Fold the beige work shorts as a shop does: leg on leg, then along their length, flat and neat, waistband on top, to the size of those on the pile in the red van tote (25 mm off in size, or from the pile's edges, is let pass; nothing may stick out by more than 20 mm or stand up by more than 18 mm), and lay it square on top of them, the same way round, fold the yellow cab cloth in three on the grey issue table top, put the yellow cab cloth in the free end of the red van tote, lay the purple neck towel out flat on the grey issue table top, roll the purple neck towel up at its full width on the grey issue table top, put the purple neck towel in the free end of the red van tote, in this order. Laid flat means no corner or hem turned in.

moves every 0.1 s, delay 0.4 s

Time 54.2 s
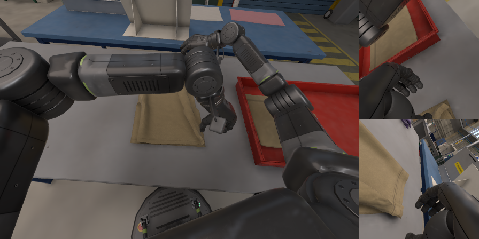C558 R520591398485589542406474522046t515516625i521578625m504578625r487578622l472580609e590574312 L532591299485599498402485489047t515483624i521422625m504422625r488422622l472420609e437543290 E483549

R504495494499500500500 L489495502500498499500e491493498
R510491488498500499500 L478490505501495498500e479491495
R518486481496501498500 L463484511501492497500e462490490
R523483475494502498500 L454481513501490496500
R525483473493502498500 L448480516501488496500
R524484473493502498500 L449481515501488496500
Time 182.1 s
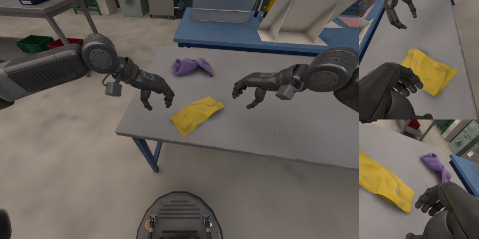C555 R561588331495600507442491581047t514516624i521578626m504578626r487578622l472580609e633556256 L483588326501600500404501474047t515484624i521422625m504422625r487422622l473420609e391546286 E500546

L537519502501488499500t500502500i500498500m500498500r500498500l500498500e526498520
L539520502501487499500t500502500
L537520501501486499500t500503500i500498500m500498500r500498500l500498500
L532518501501486499500m500498500
L528518500501486499500t500502500i500498500m500498500r500498500l500498500
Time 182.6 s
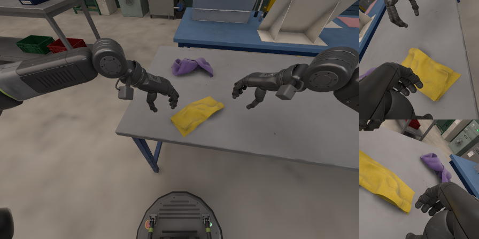C555 R561588331495600507442491581047t514516624i521578626m504578626r487578622l472580609e633556256 L491592326500600500406500465049t515485624i521421625m504421625r487420622l473418609e397546291 E500546

L521517500501486499500
L515515500501487499500t500501500i500499500m500499500l500499500
L507514500500490499500
L502513499500494499500
L499512499e502506501
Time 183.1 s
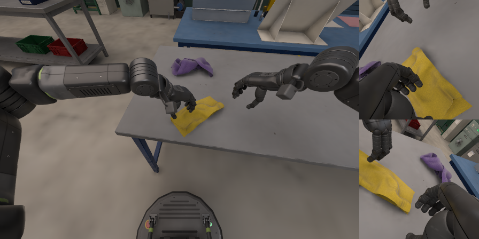C555 R561588331495600507442491581047t514516624i521578626m504578626r487578622l472580609e633556256 L507602327501600501417502445055t515488624i521418625m504418625r487418622l472415609e410548299 E500546

L499512499e502504501
L500511499
L499510499
L499509499
L499508499
